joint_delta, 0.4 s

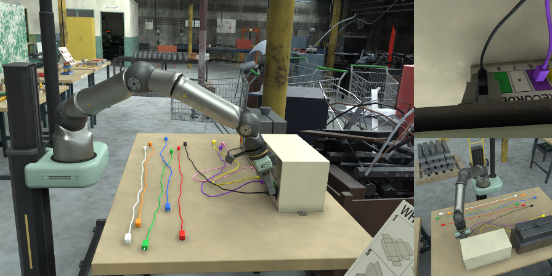R joints 39 59 23 60 -12 44 -23, 719 -321 67, 38 0 -92, 0 100 0, 14. Torso joints 536. Base. Camera 408 -1395 533, 9 96 -27, 100 -9 3

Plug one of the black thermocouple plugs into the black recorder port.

R497503500495500495501486 B500500500
